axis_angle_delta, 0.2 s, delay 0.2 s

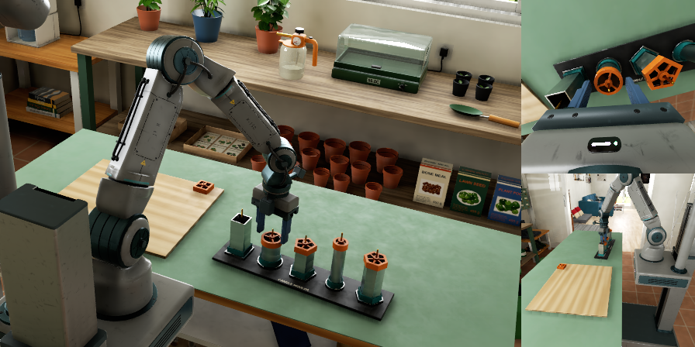R 429 -209 103, 0 0 -100, -23 -97 0, 64. Base. Camera -868 -679 1047, 81 32 -49, 40 -91 6

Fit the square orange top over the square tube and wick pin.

position: 2.9 3.9 4.8; rotation: -0.02 -0.05 1.00 1.8; gripper: 5.9
base: 0.0 0.0 0.0
